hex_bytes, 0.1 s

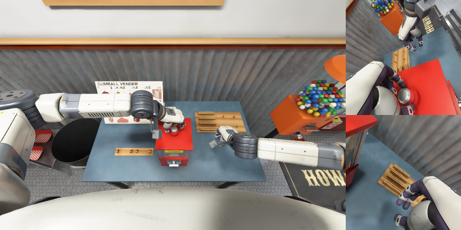R 229 642 279, -1 100 0, 0 0 100, 15, tips 15 32 124, 23 62 126, 6 62 126, -10 40 66, -21 39 60. L 7 538 287, -1 100 -1, -95 -1 -32, 20, tips 16 -22 124, 15 -72 125, 7 -44 74, -10 -40 66, -21 -39 60. Base. Head 0 56. Camera 864, 0 83 56, 100 0 0

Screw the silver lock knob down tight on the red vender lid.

800800800800800800D858008008008008008008008008008008008008008008007FE8007F68017FE5BFD3B8027CB800801832801800800800800800800800800800800800800800800
